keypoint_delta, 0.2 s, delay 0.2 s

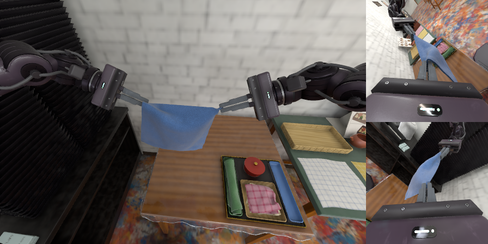R 116 253 320, -90 42 9, -27 -71 65, 2. L -114 253 342, 89 44 -9, -41 71 -58, 3. Base. Head 6 44. Camera 1454, 0 70 72, 100 0 0

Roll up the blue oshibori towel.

R503507501497493492501497508 L497505502500498491500502507 B500500500
